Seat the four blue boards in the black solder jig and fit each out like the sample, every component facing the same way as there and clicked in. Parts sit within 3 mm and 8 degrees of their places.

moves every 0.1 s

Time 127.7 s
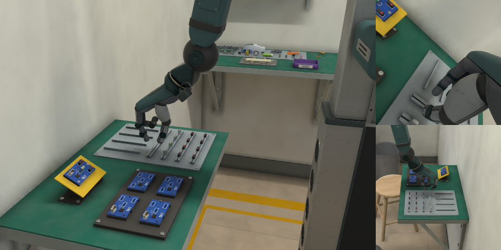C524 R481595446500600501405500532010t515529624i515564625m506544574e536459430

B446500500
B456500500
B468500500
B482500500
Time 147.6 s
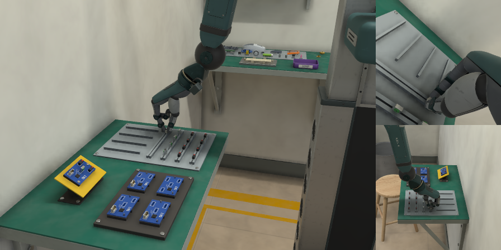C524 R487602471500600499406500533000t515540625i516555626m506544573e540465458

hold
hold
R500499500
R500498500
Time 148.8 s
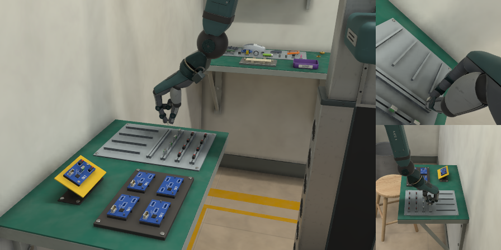C524 R490595470501600499405501533000t515540625i516555626m506544571e543458457

R530500491499500496500
R537500490499500495500
R534500491499500495500
R526500493499500496500
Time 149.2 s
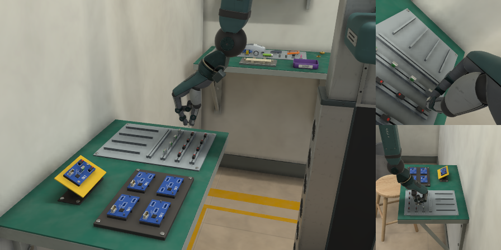C524 R504595467507600497406507532000t515540625i516555626m506544571e545454456

R514500496
R505500499
hold
R500500500
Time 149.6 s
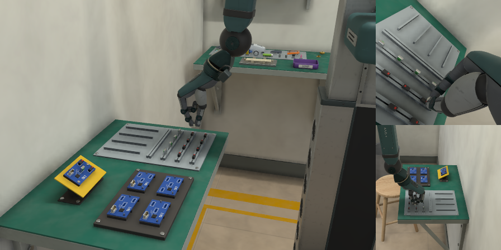C524 R506595466508600497406509532000t515540625i516555626m506544571e546453456

B501500500
B507500500
B518500500
B531500500
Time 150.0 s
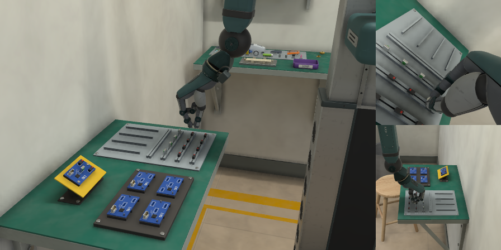C524 R505595462508600497406509532000t515540625i516555626m506544571e545453453

B543500500
B553500500
B561500500
B565500500
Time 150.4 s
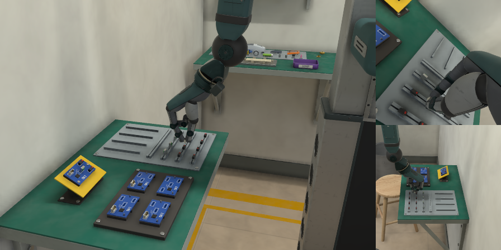C524 R500595443508600497406509532000t515540625i516555626m506544571e540453433

B566500500
B564500500
B560500500
B553500500
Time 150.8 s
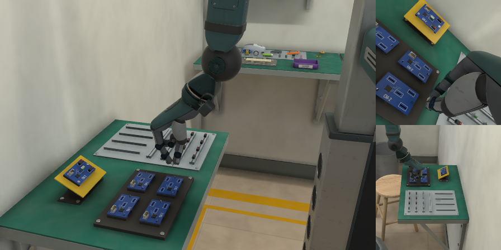C524 R493595414508600497406509532000t515540625i516555626m506544571e533453407

B543500500
B532500500
B519500500
hold
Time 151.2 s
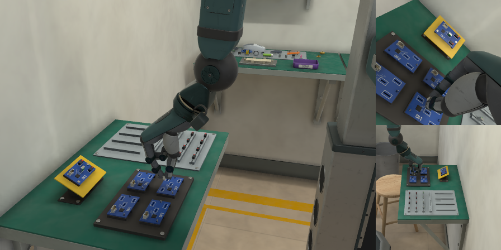C524 R490595402508600497406509532000t515540625i516555626m506544571e530453393

hold
hold
hold
hold
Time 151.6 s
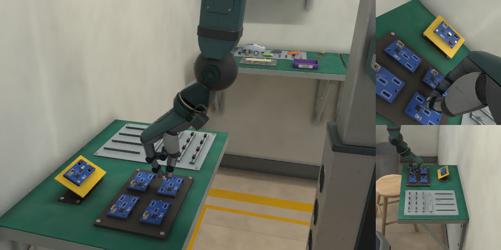C524 R490595402508600497406509532000t515540625i516555626m506544571e530453393

hold
Rt501502499m500500499
hold
hold
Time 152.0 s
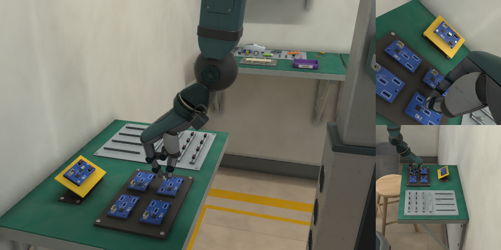C524 R490595403508600497406509532000t515540625i516555626m506544570e530453393

R497505497499501501500
R495510494498502501500
R496511495498502501500
R498508498
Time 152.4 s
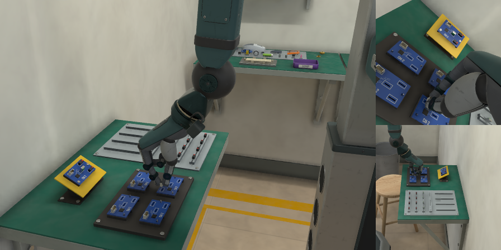C524 R488598401507600495406509534000t515540625i516555626m506544570e528456393

R499504500
R500503500
hold
hold
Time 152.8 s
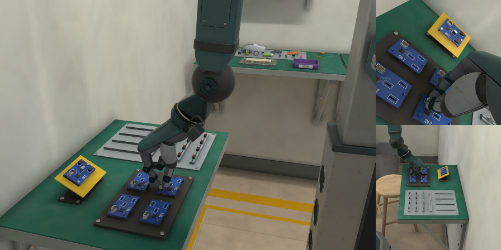C524 R488599401507600495406508534000t515540625i516555626m506544570e527458393

hold
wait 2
R501501500500499499500
R501502500
R500502500500500500500
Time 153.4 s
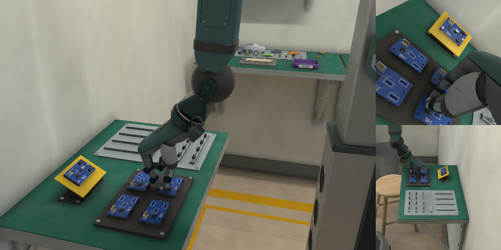C524 R489600401508600495406509534000t515540625i516555626m506544570e527458393

hold
hold
R500500500
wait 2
Rt500501500i500499500
Rt500501500i500500501
